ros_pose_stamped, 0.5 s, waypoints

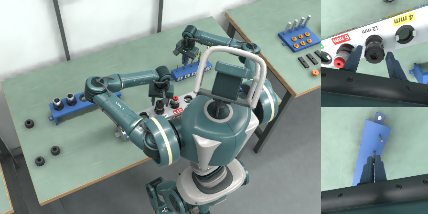R 561 -207 892, 0 0 -100, 86 50 0, 4. L 349 47 937, 0 0 -100, 50 87 0, 52. Base. Camera -480 543 2307, 49 -29 -82, -44 -90 6
right_pose: {position: {x: 0.5608, y: -0.2070, z: 0.8924}, orientation: {x: 0.498, y: 0.867, z: -0.002, w: 0.001}}
right_gripper: {position: 0.0045}
left_pose: {position: {x: 0.3491, y: 0.0473, z: 0.9373}, orientation: {x: 0.257, y: 0.966, z: -0.001, w: 0.000}}
left_gripper: {position: 0.0520}
base: {forward: 0.0000, left: 0.0000, turn_left: 0.000}

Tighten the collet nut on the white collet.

right_pose: {position: {x: 0.5609, y: -0.2072, z: 0.8914}, orientation: {x: 0.498, y: 0.867, z: -0.003, w: 0.000}}
right_gripper: {position: 0.0000}
left_pose: {position: {x: 0.3488, y: 0.0473, z: 0.9369}, orientation: {x: -0.293, y: 0.956, z: -0.002, w: -0.002}}
base: {forward: -0.0001, left: -0.0001, turn_left: 0.000}
